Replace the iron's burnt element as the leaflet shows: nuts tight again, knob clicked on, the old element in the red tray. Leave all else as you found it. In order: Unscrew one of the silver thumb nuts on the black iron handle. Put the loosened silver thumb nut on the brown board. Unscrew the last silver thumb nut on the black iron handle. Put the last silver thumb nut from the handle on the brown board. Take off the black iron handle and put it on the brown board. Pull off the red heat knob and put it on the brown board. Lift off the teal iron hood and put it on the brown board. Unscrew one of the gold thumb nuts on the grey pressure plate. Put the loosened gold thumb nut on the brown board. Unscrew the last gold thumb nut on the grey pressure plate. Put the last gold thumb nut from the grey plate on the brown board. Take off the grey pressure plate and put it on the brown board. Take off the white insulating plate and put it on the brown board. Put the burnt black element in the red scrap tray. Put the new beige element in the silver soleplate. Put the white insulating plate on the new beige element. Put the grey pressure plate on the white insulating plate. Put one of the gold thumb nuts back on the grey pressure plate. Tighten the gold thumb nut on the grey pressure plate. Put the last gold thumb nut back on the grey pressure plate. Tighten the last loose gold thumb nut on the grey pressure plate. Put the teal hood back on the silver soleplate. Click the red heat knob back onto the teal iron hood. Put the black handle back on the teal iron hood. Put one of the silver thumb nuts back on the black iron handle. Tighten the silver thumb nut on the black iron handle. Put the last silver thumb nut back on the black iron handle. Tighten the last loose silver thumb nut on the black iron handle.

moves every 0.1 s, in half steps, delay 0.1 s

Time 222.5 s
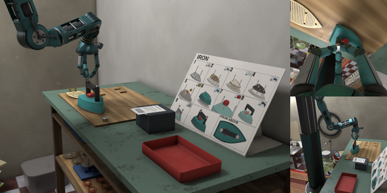C515 R438569605500600499535499406011t500486653i512507653m488507653e399524542

R500512504501604498500
R500522504501564498500
R500524500501504498500
R499522497500440500500
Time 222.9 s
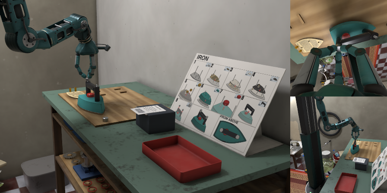C515 R438570605500600500466500406011t500486653i512507652m488507653e393525537

R501522498497396501500i500500501
R500522500497376501500
R500522500499372502500
R500520500499372502500m500500501
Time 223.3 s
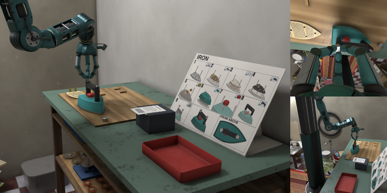C515 R438570605501600500523499403011t500486653i512507652m488507652e398524540

R500516500501390503500
R500504500500426504500
R502500501498484504500
R502500501499554502500
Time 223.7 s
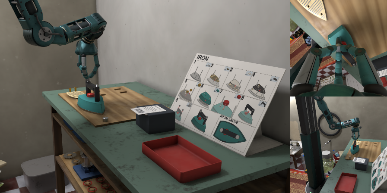C515 R438570605501600500582500443011t500486653i512507652m488507653e406521548

R498502499500580500500
R496502498502552501500
Rm500500499
hold
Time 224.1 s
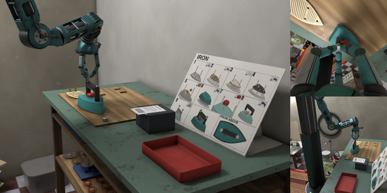C515 R437569605500600500555500416011t500486653i512507653m488507653e402523544

hold
hold
R498506499500550500500
R499506497498600499500
